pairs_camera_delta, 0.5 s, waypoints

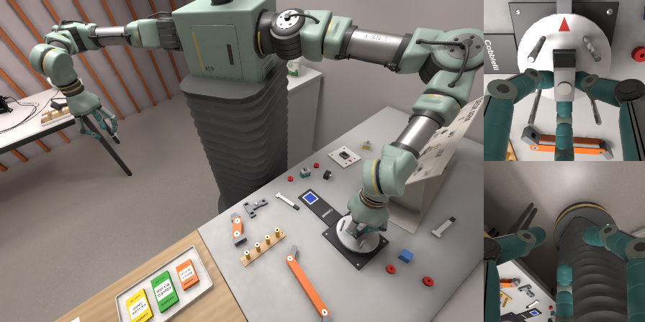R -484 -108 767, 14 68 72, 45 -69 56, 44, tips 0 -30 146, 26 15 146, -26 15 146. L 341 192 634, 17 67 72, 88 23 -42, 19, tips 0 18 146, 16 -8 146, -14 -8 145. Base. Camera 725, -14 -68 -72

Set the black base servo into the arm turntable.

R: position x=+0 y=+0 z=+0 grip=+1 thumb thumb_x=+0 thumb_y=-1 thumb_z=+0 index index_x=+0 index_y=+0 index_z=+0 middle middle_x=+0 middle_y=+0 middle_z=+0 | L: position x=+2 y=+10 z=+11 rotation rx=+0.0 ry=+0.0 rz=-0.3 grip=-15 thumb thumb_x=+0 thumb_y=-14 thumb_z=-7 index index_x=-15 index_y=+12 index_z=-10 middle middle_x=+13 middle_y=+9 middle_z=-8 | base forward=+0 left=+0 turn_left=+0.0
